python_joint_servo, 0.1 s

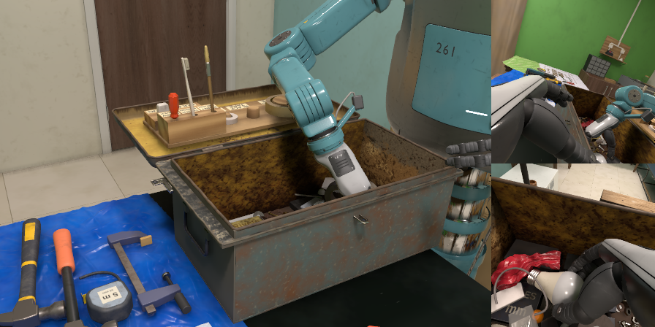R joints 61 20 -70 83 81 -73 -1, 406 -10 835, -51 -7 -86, 38 88 -30, 47, tips 15 15 124, 22 78 125, 4 77 125. L joints -9 27 13 134 81 -58 28, 377 159 1005, 1 -92 -39, -99 4 -12, 96, tips 15 12 123, 21 -106 124, 4 -106 125. Torso joints 307. Base. Camera 1090 452 1321, -58 -68 -45, -77 64 2
right.servo_j([1.062, 0.342, -1.230, 1.446, 1.412, -1.278, -0.017])
right.gripper.move(0.047)
right.move_thumb(0.015, 0.015, 0.124)
right.move_index(0.022, 0.078, 0.125)
right.move_middle(0.004, 0.077, 0.125)
left.servo_j([-0.151, 0.473, 0.227, 2.346, 1.419, -1.004, 0.490])
left.gripper.move(0.096)
left.move_thumb(0.015, 0.012, 0.123)
left.move_index(0.021, -0.106, 0.124)
left.move_middle(0.004, -0.106, 0.125)
torso.move(0.307)
base.move(0.000, 0.000, 0.000)

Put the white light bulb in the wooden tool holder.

right.servo_j([1.102, 0.329, -1.242, 1.380, 1.457, -1.280, -0.062])
right.gripper.move(0.033)
right.move_thumb(0.015, 0.029, 0.123)
right.move_index(0.021, 0.069, 0.124)
right.move_middle(0.004, 0.072, 0.124)
left.servo_j([-0.152, 0.472, 0.226, 2.344, 1.420, -1.004, 0.487])
